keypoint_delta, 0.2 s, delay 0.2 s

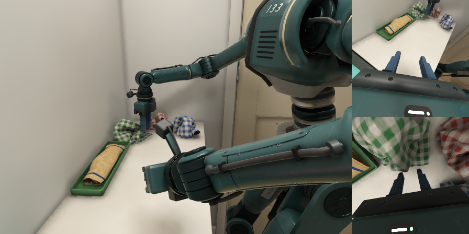R -131 369 963, -1 100 1, 35 -1 94, 35. L -33 285 453, -34 50 80, 92 1 39, 50. Base. Camera 1208, 0 32 95, 100 0 0

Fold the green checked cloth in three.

R498509517499499499507500496 L510509491498481510498482510
